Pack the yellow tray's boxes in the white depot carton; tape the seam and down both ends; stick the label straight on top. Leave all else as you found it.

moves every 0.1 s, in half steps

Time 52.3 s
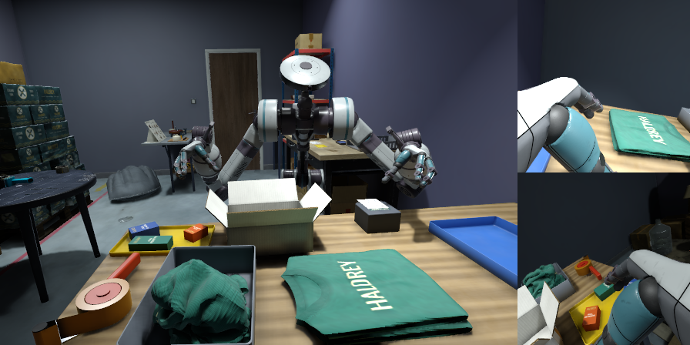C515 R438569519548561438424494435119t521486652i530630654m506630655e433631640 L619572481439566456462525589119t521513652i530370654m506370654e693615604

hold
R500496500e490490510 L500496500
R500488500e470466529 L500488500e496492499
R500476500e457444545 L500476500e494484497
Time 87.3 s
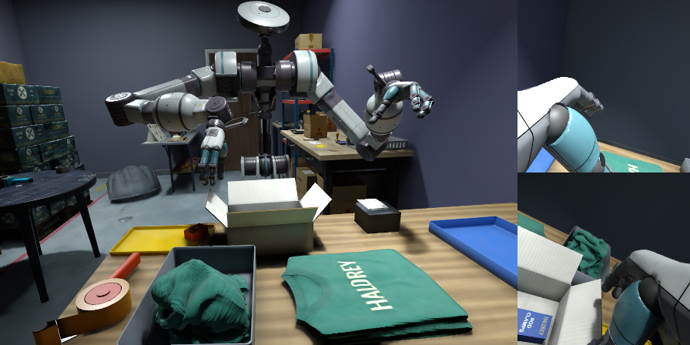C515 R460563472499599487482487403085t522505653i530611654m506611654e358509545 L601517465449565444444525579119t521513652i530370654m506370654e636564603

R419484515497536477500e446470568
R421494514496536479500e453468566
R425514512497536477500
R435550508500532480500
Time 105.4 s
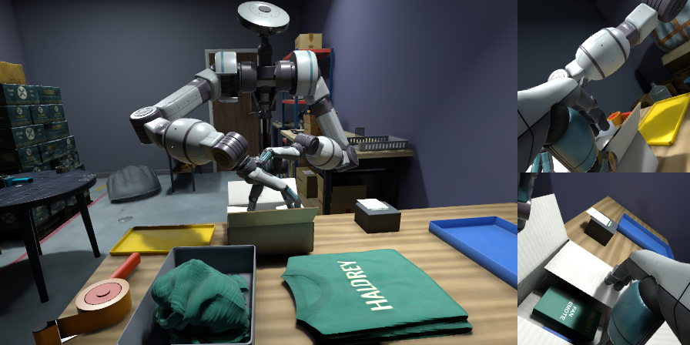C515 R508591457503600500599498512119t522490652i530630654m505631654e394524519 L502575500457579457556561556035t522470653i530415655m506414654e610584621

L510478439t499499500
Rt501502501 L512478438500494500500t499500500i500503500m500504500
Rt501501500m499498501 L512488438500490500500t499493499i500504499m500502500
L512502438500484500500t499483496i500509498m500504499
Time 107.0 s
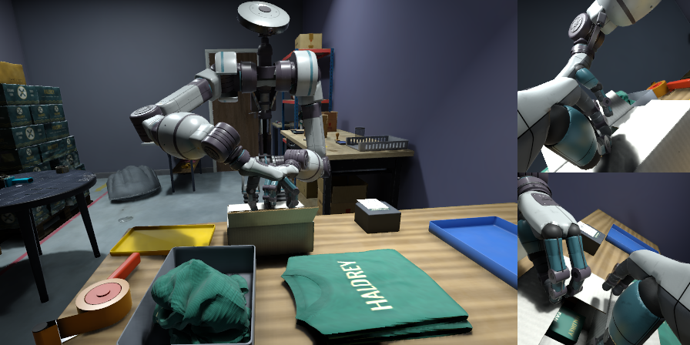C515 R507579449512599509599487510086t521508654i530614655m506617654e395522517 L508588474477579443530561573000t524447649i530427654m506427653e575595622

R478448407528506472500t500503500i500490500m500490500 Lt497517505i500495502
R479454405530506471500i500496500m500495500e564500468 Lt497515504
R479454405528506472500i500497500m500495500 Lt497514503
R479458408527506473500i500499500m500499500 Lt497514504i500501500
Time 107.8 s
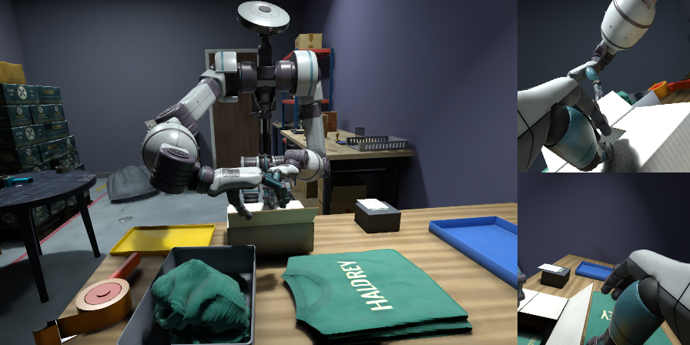C515 R502571422543583536590456496074t521512654i530605655m506607655e425522504 L508588474476579443529562573010t522455652i530425655m506425654e575595622

R490522538t500499500i500501500m500499500e443524528 L500508503t497516503
R484496558t500499500i500500499m500497500 Lt496517503
R484482564t500501500i500497500m500495500 Lt496518503
R487486566
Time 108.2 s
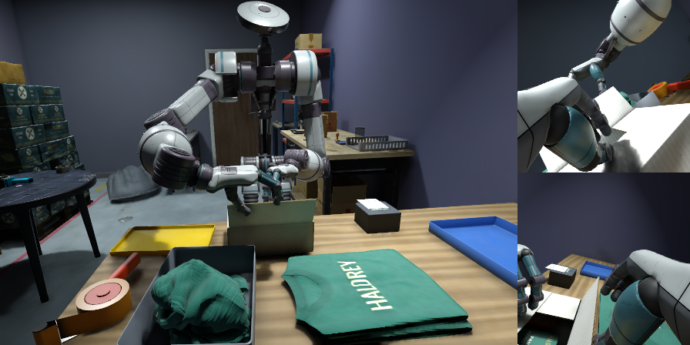C515 R499570433543583535590456496067t520514654i530602655m506602655e411526511 L507587474476578443529562573011t521457653i530425655m506425654e575595622

R488492568497500500500t501503500i500495500m500495500 Lt497518503
R488502568494500497500t502503500i500495500m500495500e422516546
R485512568493500499500t502504500i500495500m500495500 Lt497519503
R485528562492500497500
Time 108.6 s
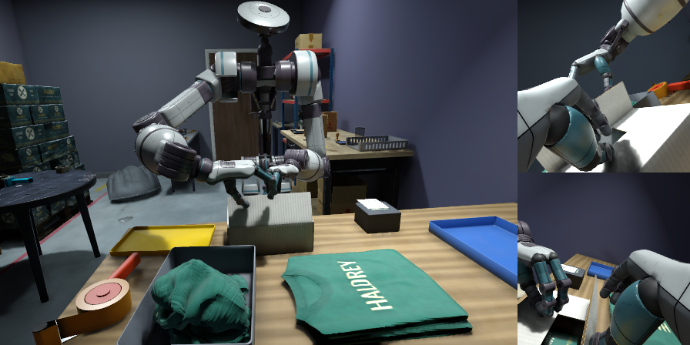C515 R496571446542585531590456498056t518520653i530596655m506596655e396529520 L508587474476578443529562573011t521457653i530425655m506425654e575595622

R487540555492500497500t503501500m500499500 Lt497520503
R490554541490500496500t504504500i500496500m500497500
R494564525489500497500t504506499i500493499m500496499 Lt497520502
R496566510489500497500t503509499i500491499m500494499 Lt498521502
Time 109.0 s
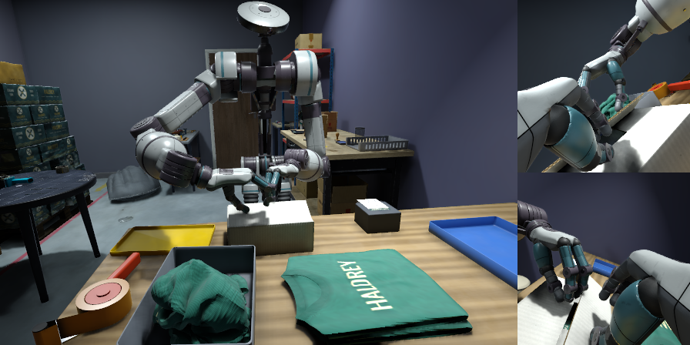C515 R494580452544587524589455502042t521529652i530590654m506593654e389534528 L508587474476578443529562573012t521457653i530425655m506426654e575595622

R499560501490500499500t501509499i500492499m500494499e503520514
R503548500i500494499m500495499e504514507 Lm499497501
Rt499485504i500504501m500501501 Lt499522503
Rt498476506 Lt499523504m499495502
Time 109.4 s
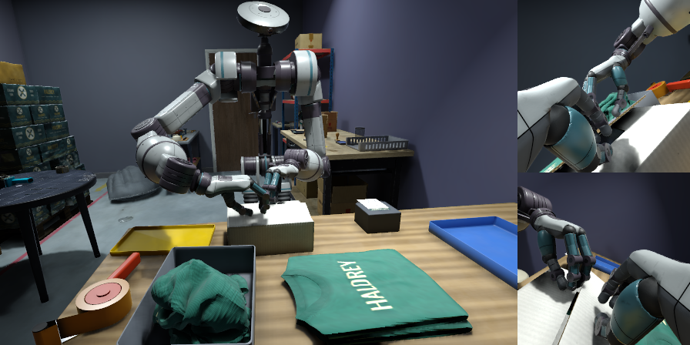C515 R493584452544587521589454503022t523546648i530587654m506589654e390535529 L507588474476579444530561573009t520456651i530425655m506428654e575595622

R507522504499500499500t498471506
R506524503t498468506 Lt500525505m500494502
Rt498465506 Lt501526504
Rt498462505 L506508494504500496500t501528504m500493501e507498490
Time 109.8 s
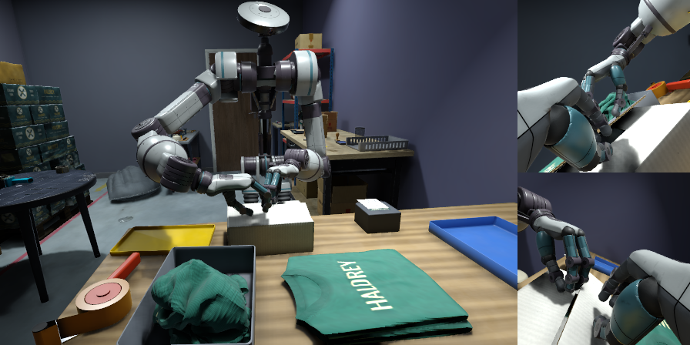C515 R494583451544587521589454504028t523541650i530590655m506590655e390535528 L508588474476579444530561574008t520455652i530425655m506427654e575595622

Rt497461504 L513506487517498492500t501529504e527494459
Rt497458503 L523504480528498486500t501530504m499492501e537490430
Rt497455503 L530504479535496482500t500531504e529488415
Rt497453502 L536506476537496480500t498532504m498489504e515486412
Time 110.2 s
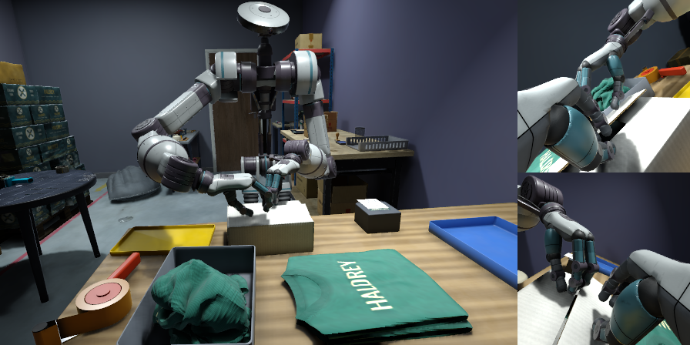C515 R495583452545587521589454504032t522538651i530590655m506590655e390536528 L510588474482590461533543584008t526456653i530425655m507431651e580593610

Rt498452501 L540506472538496479500m498486505e513480405
Rt498452500 L543510466540496480500t493531503m498484506e538468393
Rt500453499 L547514462538496479500t492529502m497482506e543460390
Rt500465497 L534524472538498482500t489519500m500502500e526466410
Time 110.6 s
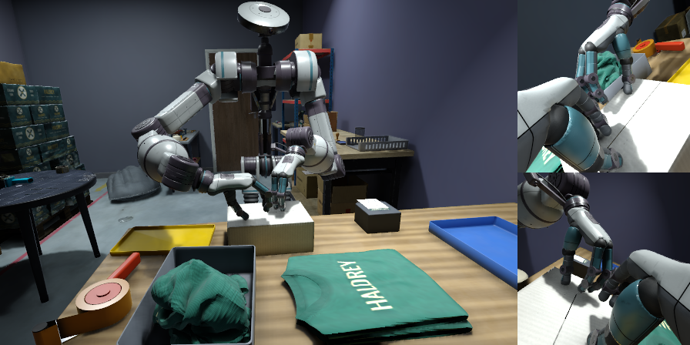C515 R495583452544588520589454504050t523520655i530590655m506590655e390535529 L517587470493599486534516593033t528474656i530425655m505416657e585588590

L523530478531502483500t488513500m501508498
R494520500t497468496 L514532483521504487500t487506500
R494496497503502500500t497469496 L509528489510504493500t486501499
R501464490506504506500t500480498i500499500m500499500 Lt486496498
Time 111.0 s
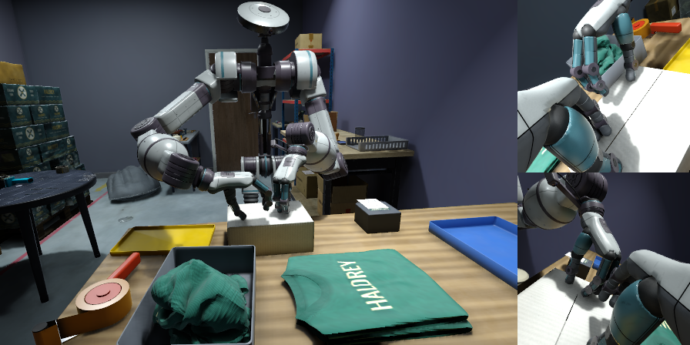C515 R494582452543588521590456503064t520505654i530590655m506590655e389535529 L519588468499600501535500594034t524479656i530425655m506424655e584583578

R514430480506508517500t501498499e490448473 L507524496t487491498
R528404472507510527500e500424455 Lt489487498
R533402471508512537500t501512501e513412445 Lt492484497m500501500
R533418471510514538500t500510500e524416445 Lt495482497
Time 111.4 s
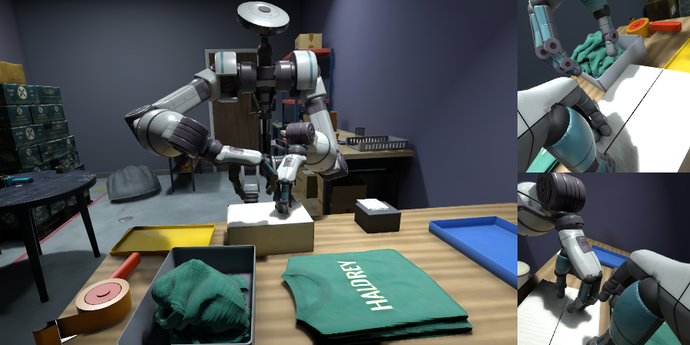C515 R498564448526594523597475495057t521511653i530589655m506589655e389522521 L519588468500600500535500594026t515472655i530425655m506425655e584583578

R530422468510516538500t500511500 Lt498482497
R520428466507520533500t500511500 Lt501484497
R507438465504528527500t500506500 Lt503486497
R492454466500534520500t500505500 Lt505489498
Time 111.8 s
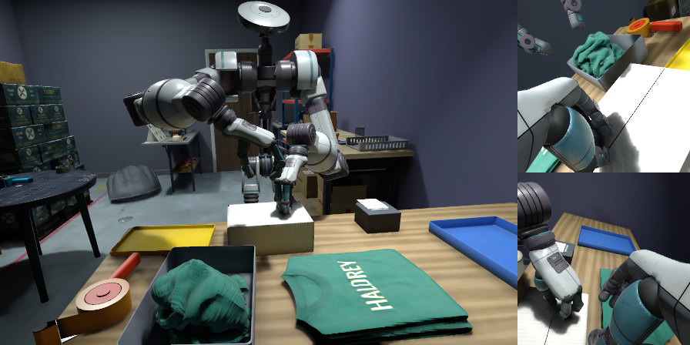C515 R501550442509597524598496478046t521522653i530589655m506589655e393507513 L520589467500600499535501594012t514458652i530426655m506425655e585583578

R479468467494538511500t500501500i500499500 Lt506491498i499498500
R468486473490540504500t500505499i500497499m500498499 Lt506495499m500499500
R461498477487540496500t500503500i501500500m500499500e438488536 Lt505499500
R458504480486538491500i500501500m500501500 Lt504502501
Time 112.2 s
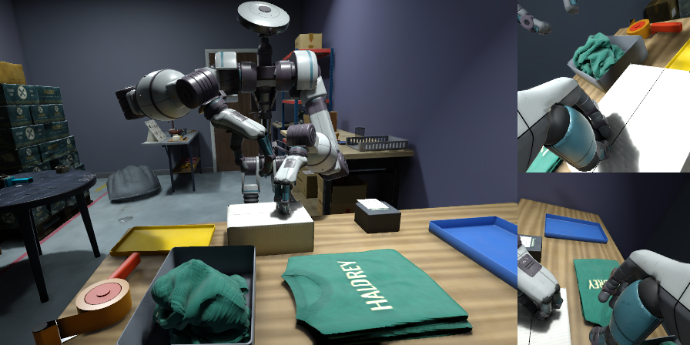C515 R495546436513598515588496453041t522526653i530588654m506588654e385502516 L519589467499600498536502593005t520451651i529427654m506426654e585584579

R456512481483538489500m500501500 Lt504504501i500496501m500498501
R458516483483536489500 Lt503505502m500497501
R456518484483536489500 Lt503506502i500495501
R456520484483538489500 Lt502507503
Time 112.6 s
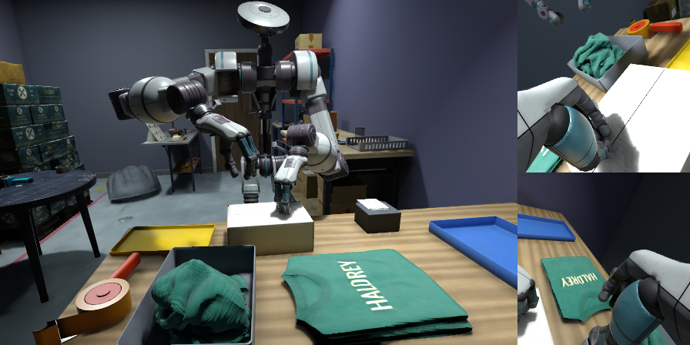C515 R487548432522598499573483433042t522526653i530589655m506589654e373503525 L520589467499600498536502593006t522452651i529426654m506425654e585584579

R456520484483538489500 Lt502509503i500495502
R458520483485536487500 Lt501510503
R458518483485536487500 Lt501512503
R459518484483536489500 Lt500512502i501497501
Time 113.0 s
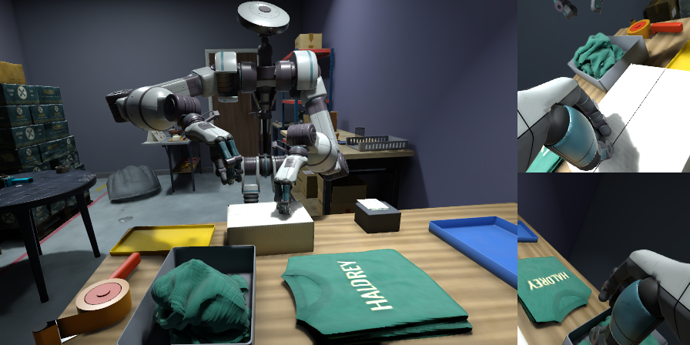C515 R478551428528594482551470420042t522526653i530589655m506589654e365505535 L520589467499600498535502593009t523454652i529425655m506424655e585584579

R459518484483538489500 Lt500513503
R461518483485538490500 Lt500513503m500501500
R461518483485538490500 Lt499513503
R459518481483538489500 Lt499514503
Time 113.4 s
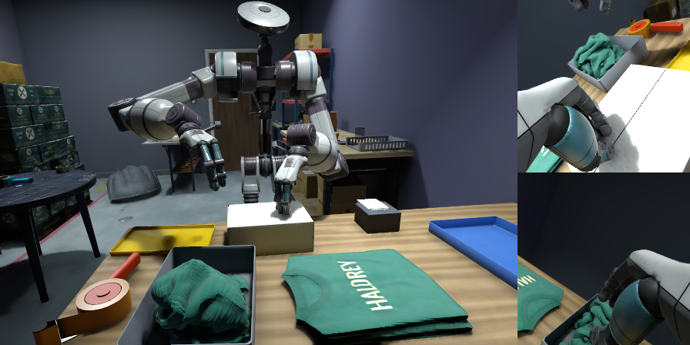C515 R470553425528589465527458414042t522526653i530589655m506589654e362514543 L520589467499600498535502594011t523456652i530424655m506424655e585584579

R461518483483538489500 Lt499515503
R458518483483538489500e508564534
R461516483483538489500 Lt499515503
R462518481483538489500 Lt499515503
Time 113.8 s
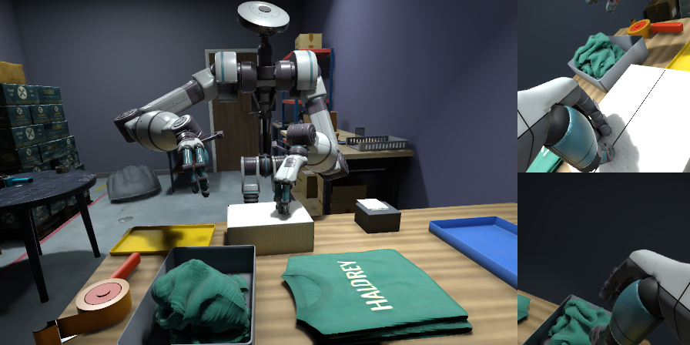C515 R462555421525582448501447416042t522526653i530589655m506589654e363526550 L520589467499600498535502594013t522458653i530424655m506424655e585583578

R462520481485540490500
R461520480485540490500 Lt499514502
R461520480483540491500e538568516
R461522480483540491500e541564513 Li499499501
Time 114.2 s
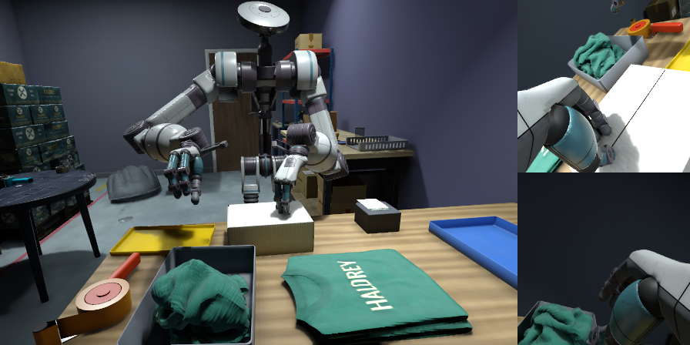C515 R454558417516574435476439425042t522526653i530589655m506589654e368540554 L520589467499600498535502594017t521461653i530424655m506424655e585583578

R462520479483540489500 Lt499511502i499499500
R462518479483540489500
R462520479485540490500 Lt500509502
R462520479485540490500e558554496 Lt500507501
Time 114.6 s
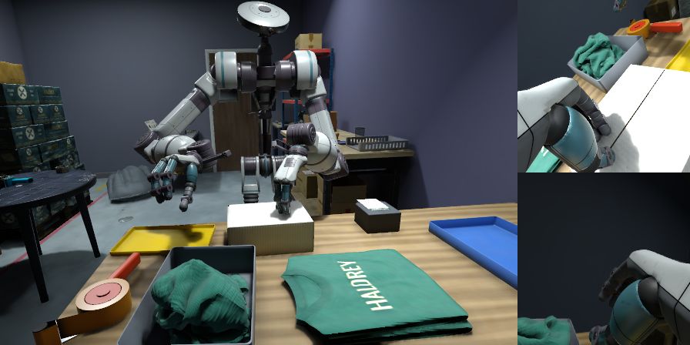C515 R446560413503565424453434441042t522526653i530589655m506589654e378552556 L519588467499600499535502593019t520464654i529424655m506424655e585583578

R462522479486540489500e559548492 Lt501506501
R462522479486540489500e561546491 Lt501505501
R461524480486538486500e562544489 Lt502503501i500501500
R459528481487538482500e561538491 Lt502502501
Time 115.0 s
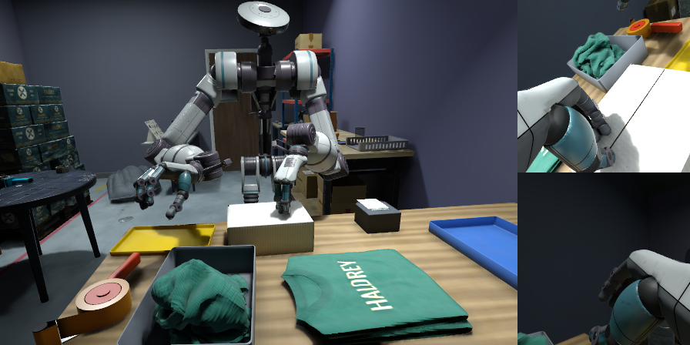C515 R437564409489557419435435462042t522526653i530589655m506589654e388560555 L520588467499600499536501593020t520464654i529423655m506424655e585583578

R456534484487536479500 Lt502501501
R453534487487534476500 Lt502500501i501502500
R452544491490532473500
R451544493492528469500 Lt502499500
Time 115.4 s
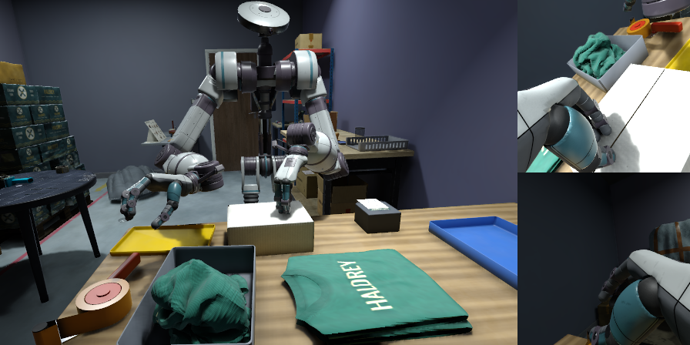C515 R428570407482553417418446483042t522526653i530589655m506589654e398566554 L520588467500600499535501594019t521463654i530424655m506424655e585583578

R451546495492524466500e530520504 Lt502498500i500502499
R449548500490520465500e520516509
R450550504492518463500e514518514 Lt502497499
R449552505493516462500e511518520 Lt502496499
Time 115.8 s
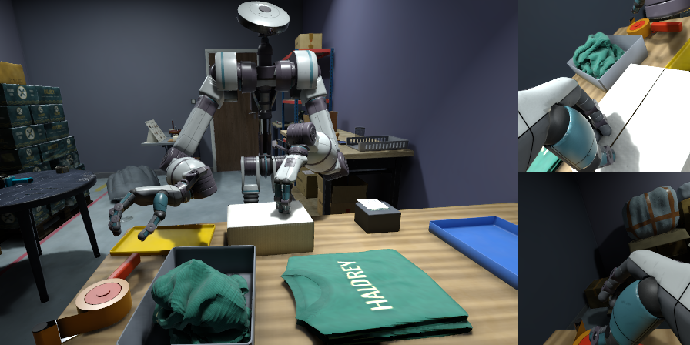C515 R418579408484552416405468498042t522526653i530589655m506589654e403570556 L520588467500600499535501594018t521463654i530425654m506424655e585583578

R450552504493514462500e508518520
R450552504490514462500e507516521 Lt503495499
R453562507492512463500e508516523 Li499501500
R460564505495510469500e508514520 Lt503494499
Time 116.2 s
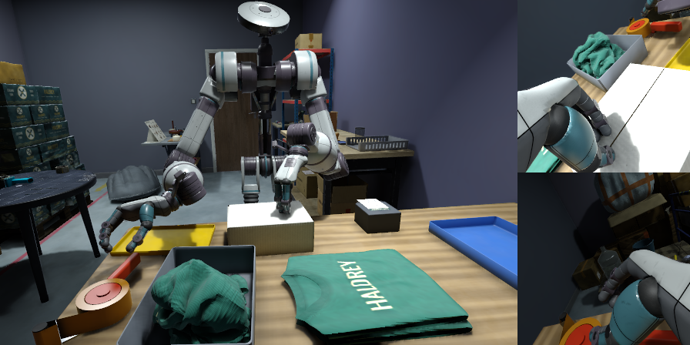C515 R409589409491550414400494507042t522526653i530589655m506589654e404574561 L520589467500600499536501593017t521462654i530425654m506425655e585583578

R476558501497506480500e510510513
R489548500500504492500e508508506 Lt503493499i500501500
R497526497500502497500
R500510497 Lt503492499
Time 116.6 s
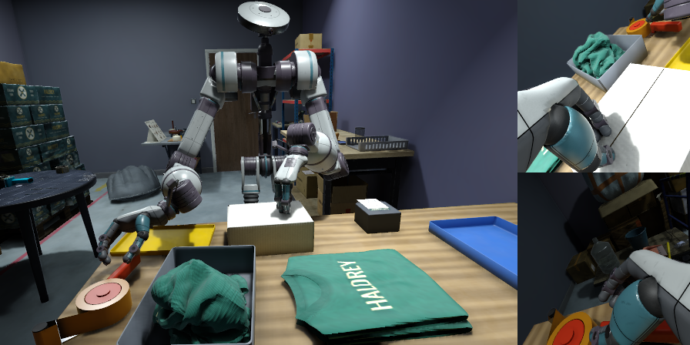C515 R406597409492550414400500509042t522526653i530589655m506589654e406575563 L520589467500600499536501593016t521462654i530425655m506425655e585583578

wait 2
Lt503491498
Li500500499
R499506496
R500506494 Lt503492498
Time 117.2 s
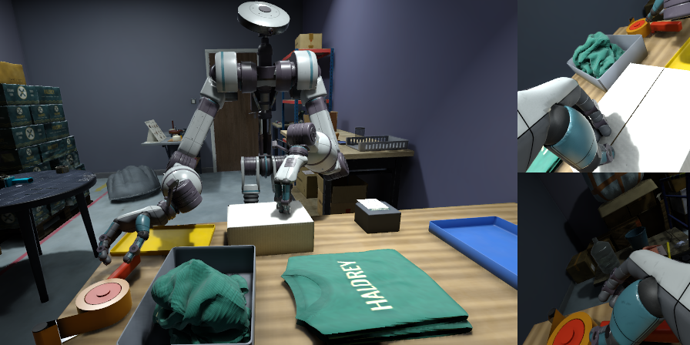C515 R406597409492550414400500510042t522526653i530589655m506589654e406575563 L520589467500600499536501593014t521459653i530426654m506425655e585583578

Li500500501
R501504496 Li500499501
hold
Lt502495499
hold
